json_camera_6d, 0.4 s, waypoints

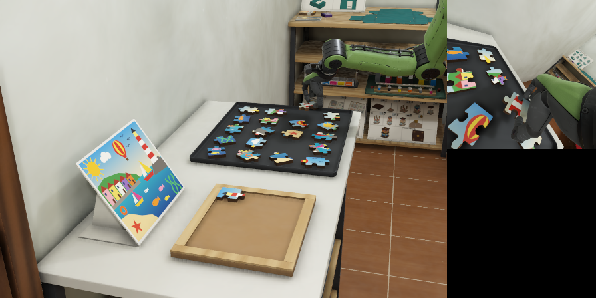R 286 -139 1728, 3 91 42, -27 -39 88, 27, tips 16 18 107, 16 76 108, 6 45 63, -10 43 56. Base. Camera 623, -3 -91 -40
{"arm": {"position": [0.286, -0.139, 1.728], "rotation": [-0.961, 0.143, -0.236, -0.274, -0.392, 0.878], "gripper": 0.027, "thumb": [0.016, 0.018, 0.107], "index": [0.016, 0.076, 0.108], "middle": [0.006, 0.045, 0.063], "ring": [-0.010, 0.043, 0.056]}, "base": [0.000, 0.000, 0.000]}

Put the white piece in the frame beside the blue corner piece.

{"arm": {"position": [0.296, -0.140, 1.714], "rotation": [-0.961, 0.151, -0.233, -0.274, -0.392, 0.878], "gripper": 0.013, "thumb": [0.016, 0.026, 0.105], "index": [0.017, 0.068, 0.105], "middle": [0.006, 0.044, 0.063], "ring": [-0.010, 0.043, 0.056]}, "base": [0.000, 0.000, 0.000]}
